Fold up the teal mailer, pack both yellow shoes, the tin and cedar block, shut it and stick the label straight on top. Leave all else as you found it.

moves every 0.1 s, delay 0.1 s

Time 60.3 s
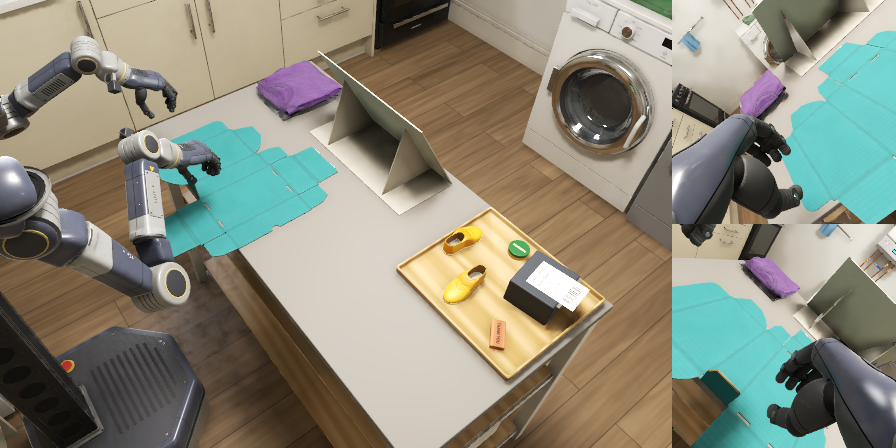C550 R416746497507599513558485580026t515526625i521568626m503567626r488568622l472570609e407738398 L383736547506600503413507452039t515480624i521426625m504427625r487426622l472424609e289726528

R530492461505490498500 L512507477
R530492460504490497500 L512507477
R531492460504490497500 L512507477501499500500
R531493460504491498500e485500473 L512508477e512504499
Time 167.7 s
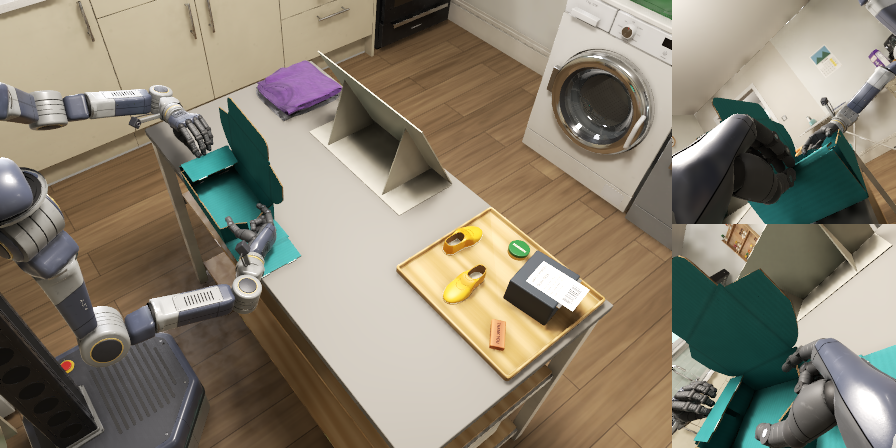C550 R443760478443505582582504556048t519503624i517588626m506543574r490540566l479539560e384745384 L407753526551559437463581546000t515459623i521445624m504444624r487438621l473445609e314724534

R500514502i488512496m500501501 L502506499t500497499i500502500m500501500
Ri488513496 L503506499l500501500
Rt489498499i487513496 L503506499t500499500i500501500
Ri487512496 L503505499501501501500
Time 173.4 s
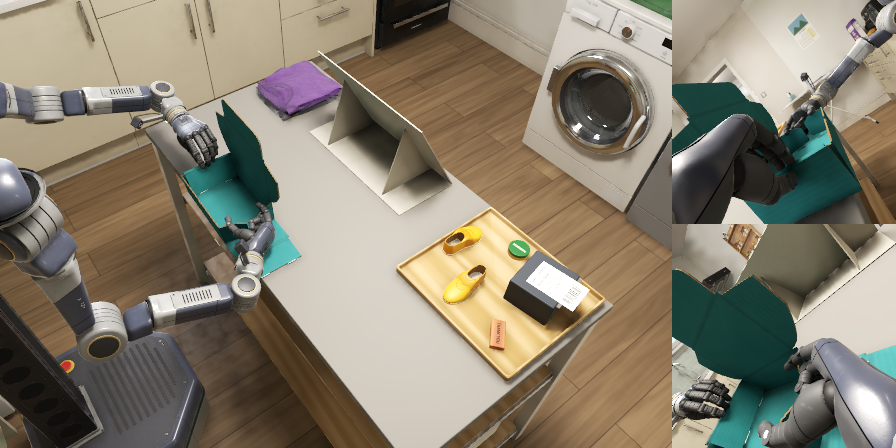C550 R442760478443505582582504557046t518506623i515589625m506544574r490540566l479539560e382746388 L409759523541576449454565560007t515464624i521442626m504442626r487442621l472440609e313721537

R504490501496501501500t497504495i500495495 L502513501m500511495
R503481499492500496500t499512500i500488499m500499498r500500498l500500498 L501513501i500509496r500501500
R498478499487499489500t501520498i502477495m500500497r500500497l500500497
R492481504481499484500t501516497i501483496m500500497l501500497 L500513500i499510496m501512494
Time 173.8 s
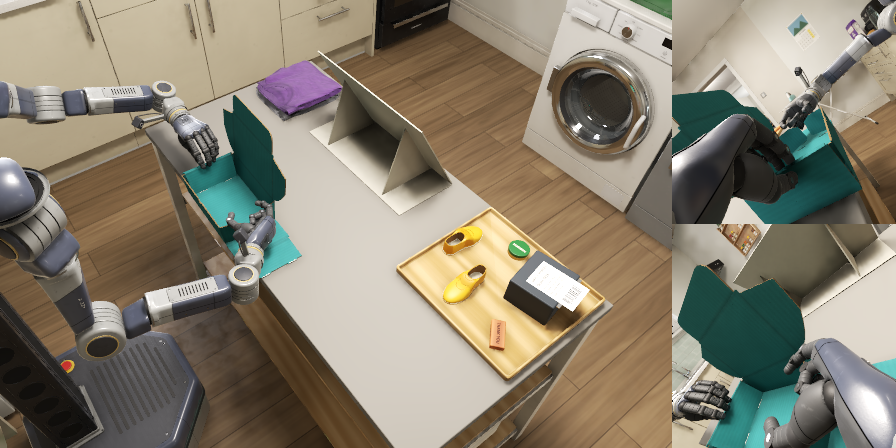C550 R443754478444520580582504557027t516518620i516576621m506544573r491540564l479539558e381746388 L409759523541576449454565560007t516463625i522442625m504441626r487442621l472440609e312721537

R490487510481499484500t499491497i499510497m500500502r500500502l500500501 Lr500501500
R495494508489500491500t499487501i499514501m500500502r499500502 Lt500498499m501513494
Rt500493497i500505495m500500502 Li499511496
Rt501502490i500499490r500500501l500500501
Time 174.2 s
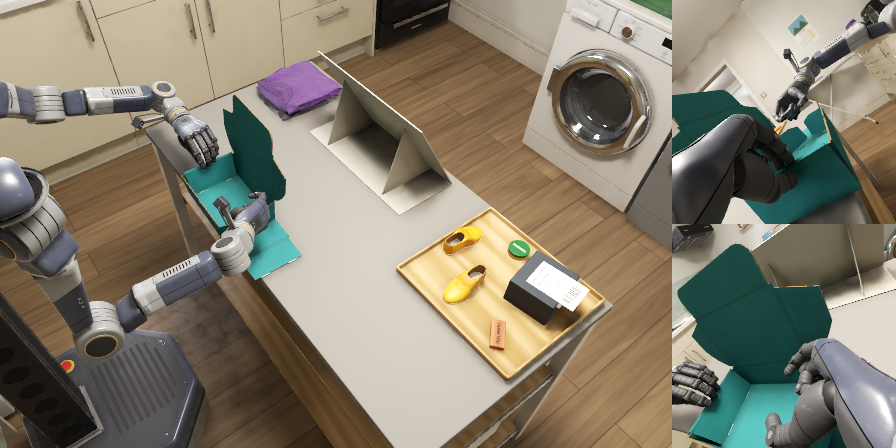C550 R440751480448542575583502556034t515513618i516580618m506544574r490540565l479539559e380746388 L409759523541576449454566560007t515463624i521442625m505441626r487442622l472440609e313721537

R500500500500500500500t498497497i499505500 L500500500500500500500t500499500
Rt500492503 Lm500514494
R500500500t497493506
Rt499497502 Lt500494499m500510495
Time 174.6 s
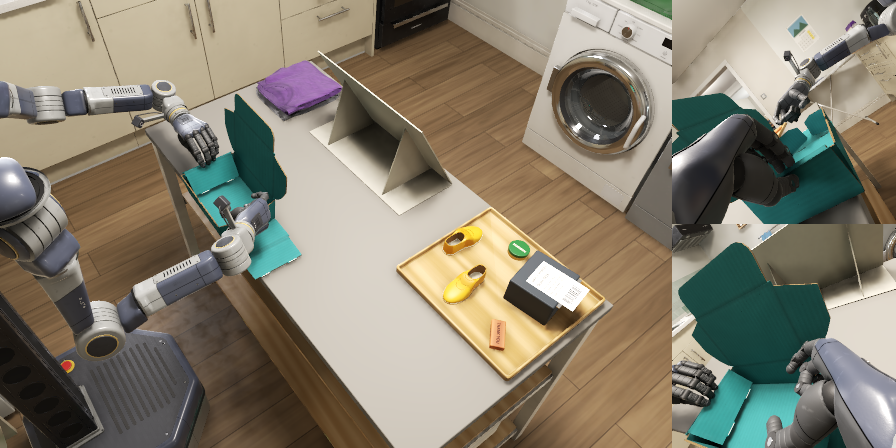C550 R440751480448542574583502556040t515509617i515585618m506544574r490540566l479539560e380746388 L410758523541575449455566560008t515467625i521445624m504445624r487443621l472440609e312721537

Rt500499500 Li500507498r500499500
Lt500492498m501509496
Li500506498m501508496
R497501503498500499500 L500506501t500491498
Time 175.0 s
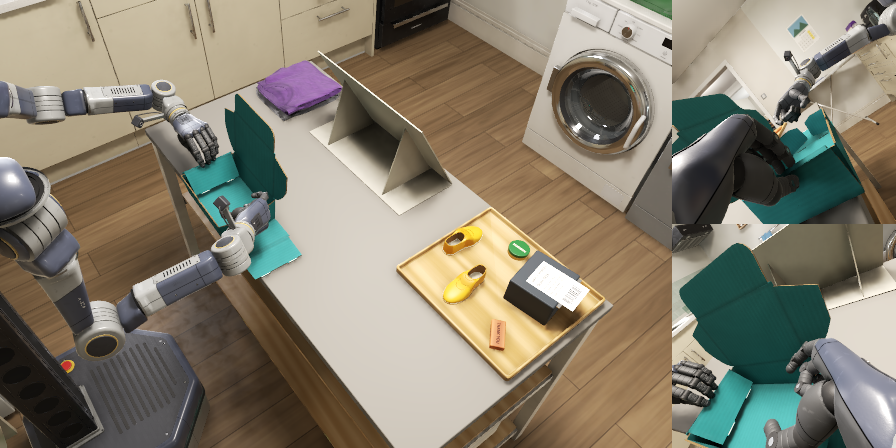C550 R440751480448542575583502556041t515508617i515585618m506544574r490540566l479539560e380746388 L410758523541575449454566560008t515467625i521445625m505445624r487442621l472440609e312721537

R486502520487499491500 L500511501501499501500i499506498m500508496
R475503538476499483500e522496497 L499516501501499502500t500490497i499506498m500508496
R470504547472499479500e539493501 L499519502501499503500i499506498m500508496
R473510545478500482500e540492510 L500519502m500510496
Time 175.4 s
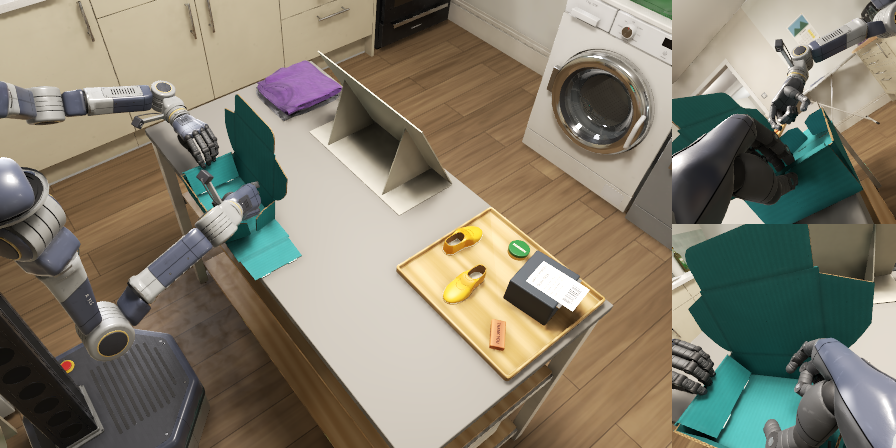C550 R431753493459571557582502557041t515508617i515585618m506544574r490540566l479539560e389744388 L409759523541575449454566560008t515463624i521441626m504440625r487440622l472440609e313721536

R476518541484501487500e532492518 L500518501501499503500
R479525535490501493500e521494519 Li500511497r501503500
R481526531495500496500 Lt500497499i500507498m501505498r501502499l500504500
R485523524498500498500 Lt501495499m501504499
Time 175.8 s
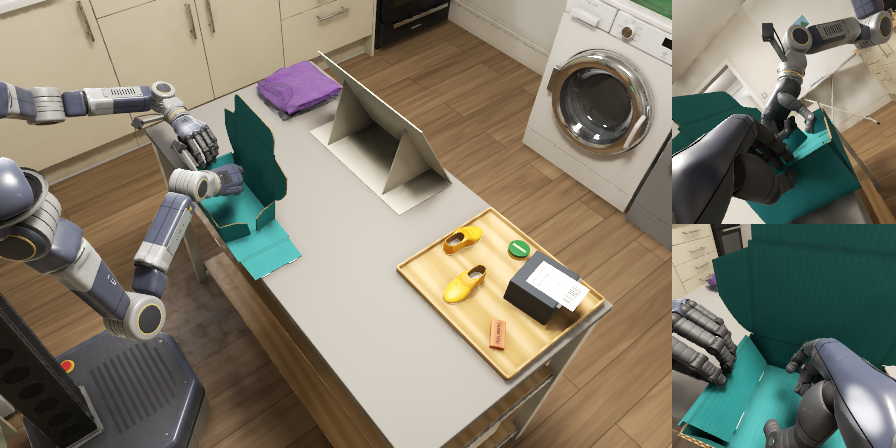C550 R423761506469584545582500557041t515508617i515585618m506544574r490540566l479539560e399742394 L409760523542575449454566559008t515462624i521439626m503439626r487439622l472440609e313721536

R489519519 Lm501504499r500503499
R492516514 Lt500493498i499510497r500503499
R493513511 Lt500494498r500504499
R496508506 Li499512496m500508497
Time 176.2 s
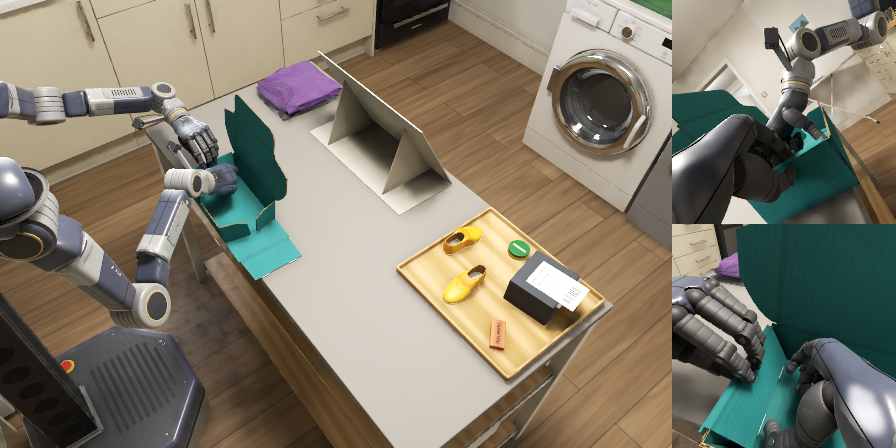C550 R417770515470585544582500557041t515508617i515585618m506544574r490540566l479539560e400741400 L409761524541575449454566559008t516458623i521436627m504435627r487434623l472444609e313722536

Lr500504499
Lt500495498i499513496
Lt501493498i499514496m500509497
Lt501491497i499515496m500510497
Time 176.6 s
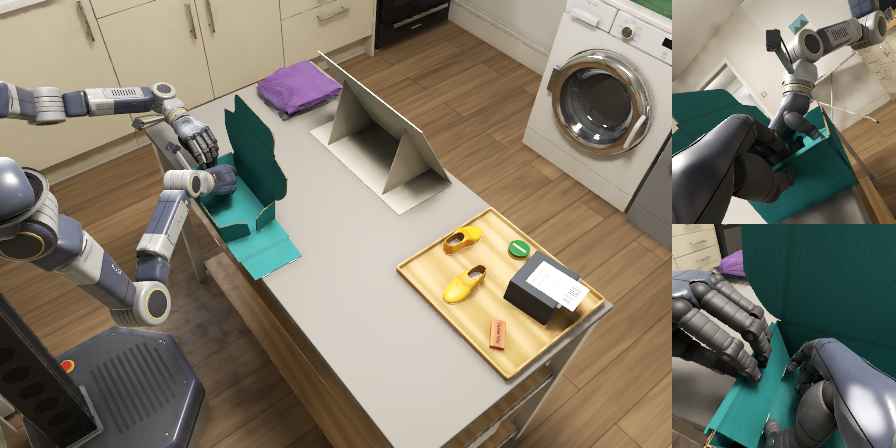C550 R417771515470585544582500557041t515508617i515585618m506544574r490540566l479539560e400741400 L409761524541576449453565559008t516458622i521436627m504434627r487433623l472444609e313722536

Lt501490497r501505498
R501501500 Li499516495
Lt501492497i499515495r501504499
R501501500
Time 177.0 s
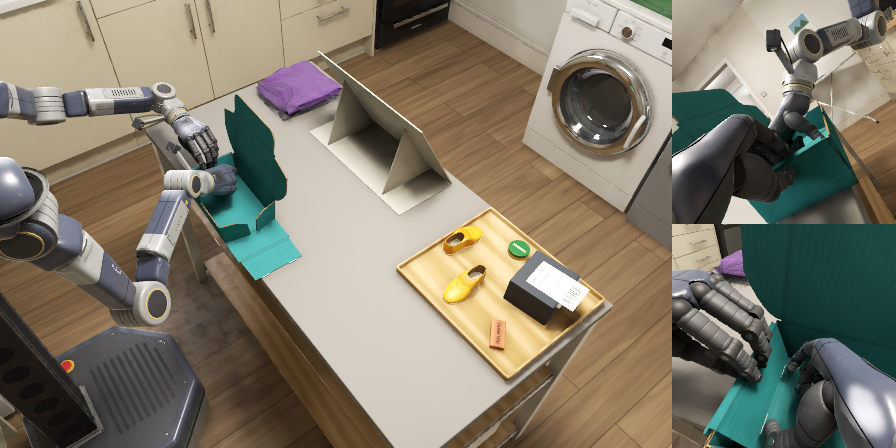C550 R417771515470585544582500557041t515508617i515585618m506544574r490540566l479539560e400741400 L409761524541576449453565559007t516457622i522436627m504434627r488433622l472444609e313722536

Lt501494498i499514496r500503499
hold
Lt501493498i499515496
R501500500 Lr500503499
R502502501
R501503502
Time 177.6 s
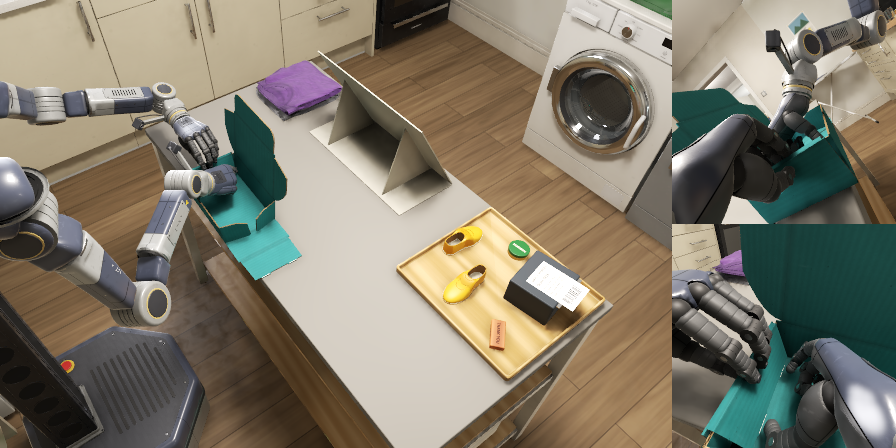C550 R418771516470585544582500557041t515508617i515585618m506544574r490540566l479539560e401741401 L409761524541576449453565559007t516457622i522435627m504434627r487432622l472444609e313722536

R499503504 Lt500494498i499514496r500502499
R497502506
R496501506
R496501505 Lt500495499m500510497r500501500
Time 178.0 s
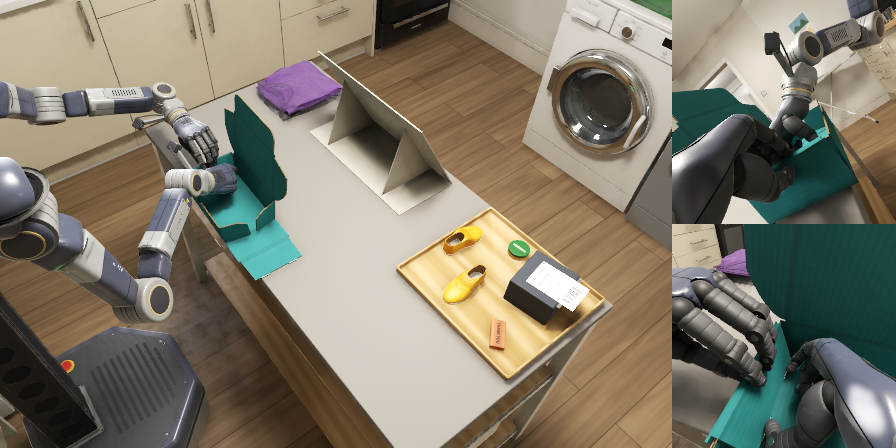C550 R417772518470585544582500557041t515508617i515585618m506544574r490540566l479539560e402740402 L409761524541576449453565559007t516456622i522435627m504434627r487431621l472444609e313722536

R497501505
R497501505
R497500505 Lt500496499
R496501505t503500501 Lt500497499
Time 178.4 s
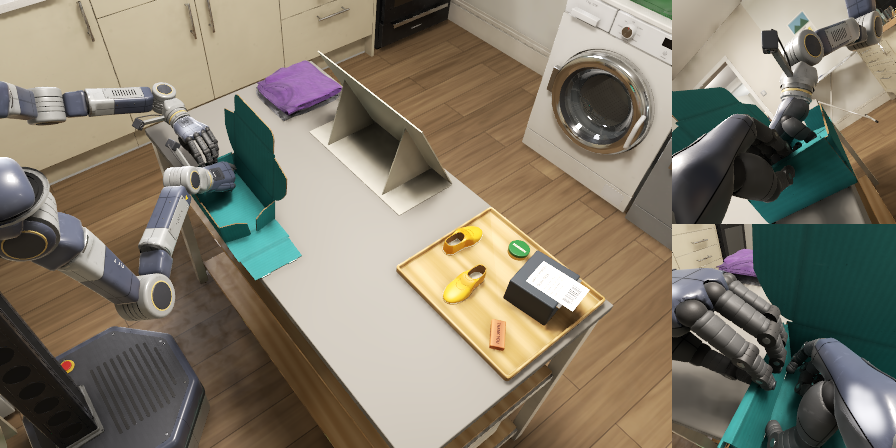C550 R416772519470585544582500557041t512508616i514585618m506544574r490540566l479539560e402740404 L409761524541576449453565560007t516456622i522435627m504434627r487431622l472444609e313722536

R497501504 Li498513496
Rt505501501i502501500
hold
Rt506500500 Lt501495499i499514496
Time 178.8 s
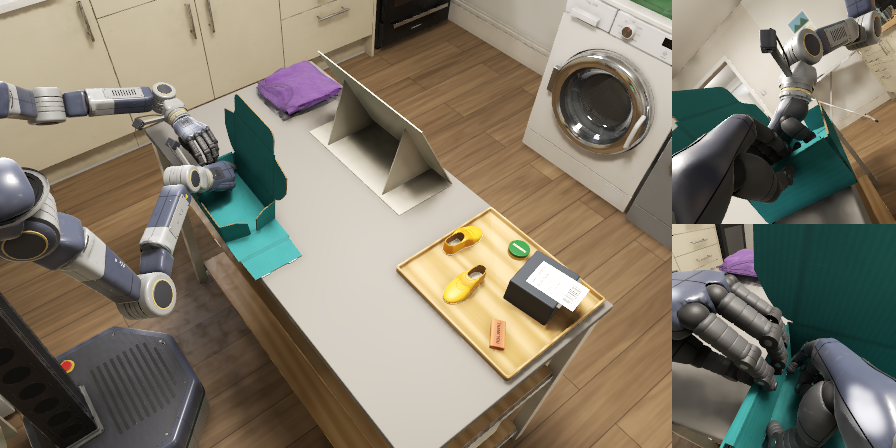C550 R416772520470585544582500557041t512508617i514585617m506544574r490540566l479539560e403740404 L409761524541576450453565560007t515456622i521435627m503434627r487431622l472444609e313721536

Rt507501500 Lt501494498i499515496m501510496
R496501503501500501500i502501501
R495501504504500502500t507500500
R495502505506500504500t508500500
R494502506506500504500
R493502506506500504500t509500500 Lt501493498
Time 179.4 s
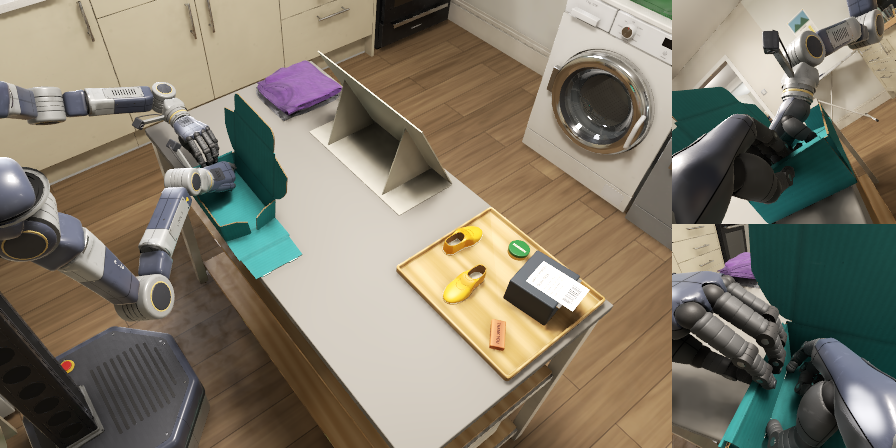C550 R415772521467581548582500557041t513509617i515586618m506544574r490540566l479539560e401741403 L409761525541576450452565559007t515456621i521436627m504434627r487431622l472444609e313721536

R494502506505500504500
R495501505504500503500t508499500i501499500
R495501504503500502500t508499500
R495501505503500502500i500499500
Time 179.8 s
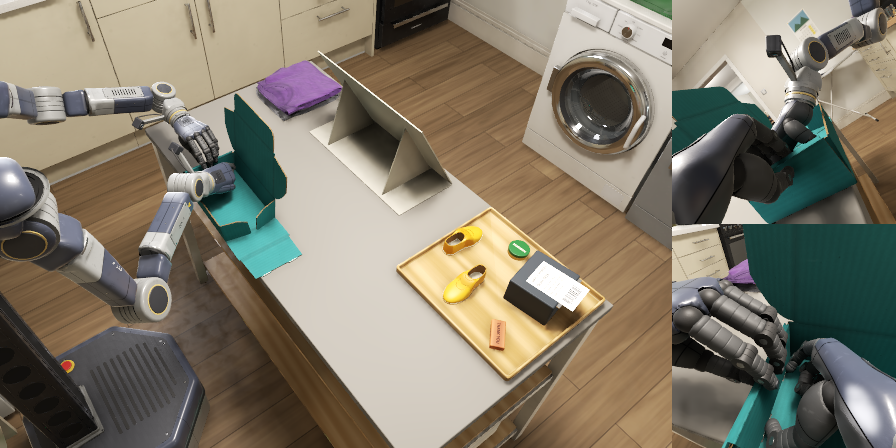C550 R414773522464577553582500557041t514509617i516586618m506544574r490540566l479539560e400741402 L409761525541576450452565560006t515456621i521436627m504435627r487430622l472444609e313721536

hold
Rt509499500
R494501504
Rt510499500
R494501504498501499500
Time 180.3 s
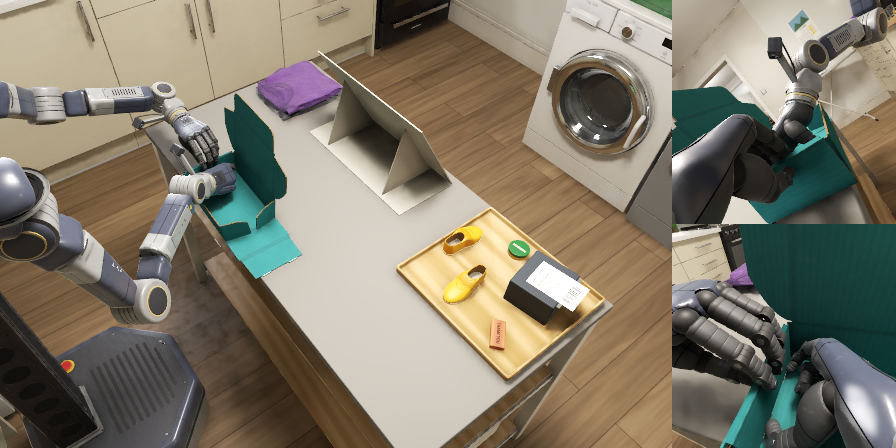C550 R414773522463576554582500557041t514509617i515585618m506544574r490540566l479539560e400741402 L409761525541576450452564560006t515456621i521436627m504435627r487430622l472444609e313721537

R494501505495501497500e507496509
R495502506493500495500 L501511496
R495504506493500495500t511499500 L501512496
R495506505494501496500
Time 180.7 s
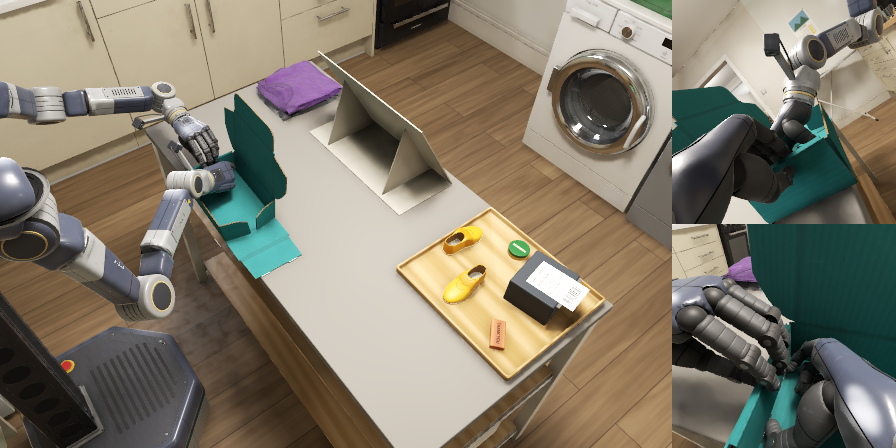C550 R414773522467582547582500557041t514508617i515585618m506544574r490540566l479539560e403739405 L409761525541576450452565560006t515456621i521436627m504434627r487430622l472444609e313721536

R495508505495501497500 L501513495
R496507505497501498500
hold
R495504504t510498501 L501513495
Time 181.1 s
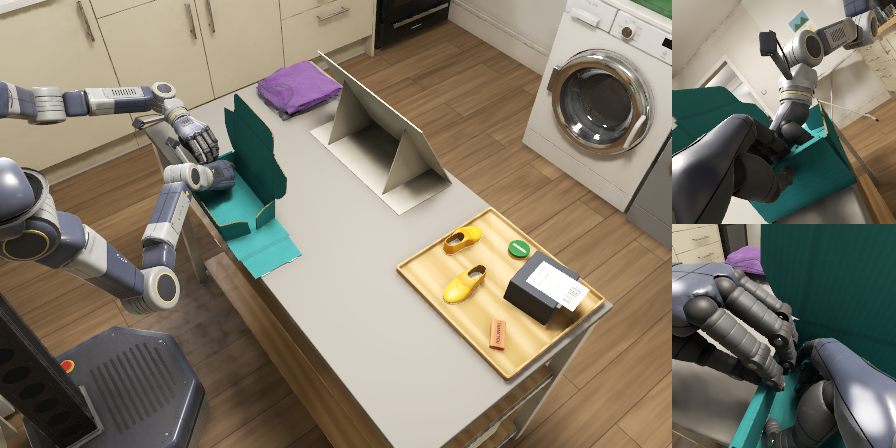C550 R415774522470586542582500558041t515509616i515585618m506544574r490540566l479539560e404738407 L409762525541576450452565559006t515456621i521436627m504434627r487430622l472444609e313721536

hold
Rt509499501
R495503503 L502511495t501496499i500509498m500506498r500501500
R496503502500502500500i500501500 L504508496499501501500t500499500i500501500m500501500r500501500
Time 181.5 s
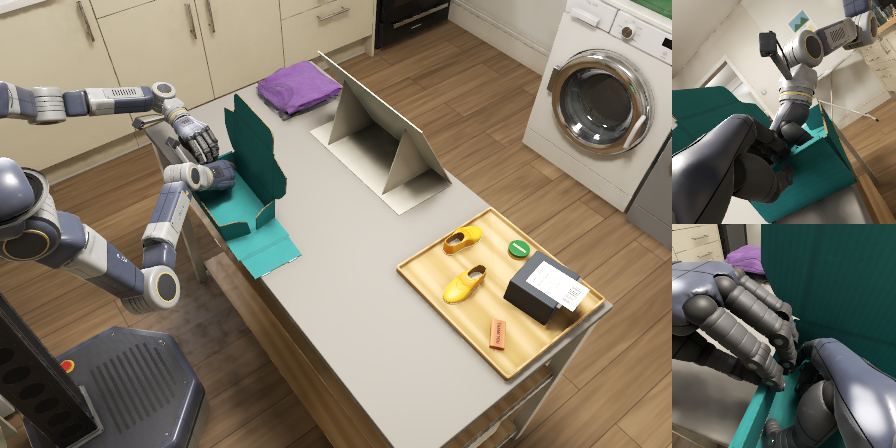C550 R415774522470586542582500558041t515509617i515585618m506544574r490540566l479539560e404738407 L409762525541576450452565560006t515456621i521435627m504434627r487430622l472444609e313721536

R497502501t508499500 L505505496498501499500t500501500i500499500m500499500r500499500l500498500
R498501500 L504501496496500497500t499503501i499498500m500497500r500497500l500497500
R498500499t507499500 L503498496494500495500t499503500i499498499l500497500
R498499498i499500500 L501496496491500493500l500498500
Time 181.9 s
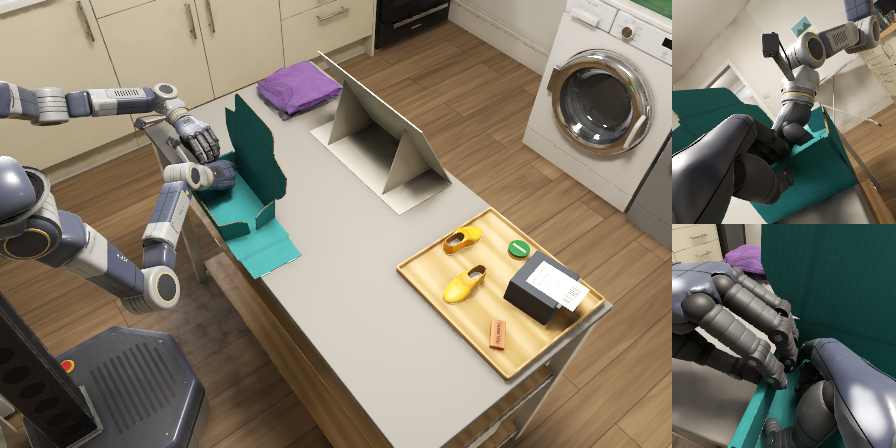C550 R415774522471586542582500557041t516509617i516586618m506544574r490540566l479539560e404739407 L410761525543572445455569556012t516458621i521433627m504431627r487427622l473442609e315722536

Rt505498501 L500496497490500492500t499501500m500501500r500501500
L499496498490500492500m500502500r500504500
R498499499t503498501 L499496498492500494500r500506500
R498500499 L500498498495500497500t500496499r500507500
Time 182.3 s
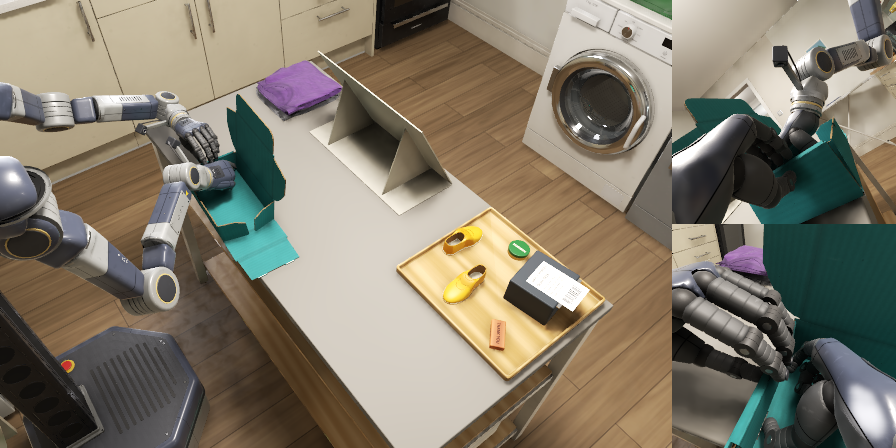C550 R415774522471586542583500556041t517509617i515585618m506544574r490540566l479539560e404739406 L410759525550559437463580546016t515463622i520432627m504432627r487430622l473441609e318725533

Rt502499500
Rt502498500 L501499498500500499500t500494498r500503500
Rt501498500 Lt500494498
Lt500493498
Rt500498500i500499500 L500498498500501500500t500506502i501510499m500509498r500506500l500501500
